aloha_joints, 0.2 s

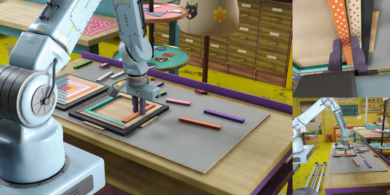R joints -5 46 4 114 -15 23 10, 523 65 755, 0 -1 -100, 0 -100 1, 15. Torso joints 475. Base. Camera -446 -706 1352, 73 55 -41, 60 -80 -1
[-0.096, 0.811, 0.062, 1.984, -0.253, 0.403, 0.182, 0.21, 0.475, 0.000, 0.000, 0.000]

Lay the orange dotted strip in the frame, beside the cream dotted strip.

[-0.099, 0.812, 0.061, 1.983, -0.253, 0.404, 0.184, 0.35, 0.475, 0.000, 0.000, 0.000]
